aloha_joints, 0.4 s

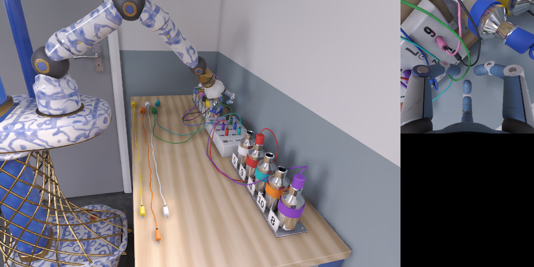R joints 16 49 23 91 7 5 -38, 727 59 136, 61 24 -75, 68 32 66, 28, tips 0 -22 133, 19 11 132, -19 11 132. Torso joints 557. Base. Camera 319 -970 559, 25 85 -47, 97 -25 6
[0.286, 0.861, 0.408, 1.590, 0.127, 0.082, -0.663, 0.19, 0.000, -0.022, 0.133, 0.019, 0.011, 0.132, -0.019, 0.011, 0.132, 0.557, 0.000, 0.000, 0.000]

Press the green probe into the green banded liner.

[0.286, 0.860, 0.407, 1.590, 0.127, 0.081, -0.662, 0.19, 0.000, -0.022, 0.132, 0.019, 0.011, 0.132, -0.019, 0.011, 0.132, 0.557, 0.000, 0.013, 0.000]
